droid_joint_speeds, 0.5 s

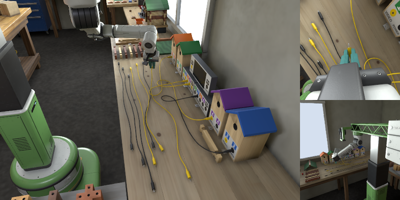R joints -94 63 101 115 -36 -93 -90, 672 264 79, 16 39 -91, 93 -37 0, 10. Torso joints 527. Base. Camera 422 -940 712, 15 79 -60, 98 -19 0

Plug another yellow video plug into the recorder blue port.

[0.13, 0.14, -0.01, 0.10, -0.14, 0.21, 0.41, 1.00, -0.003, 0.000, 0.000, 0.000]
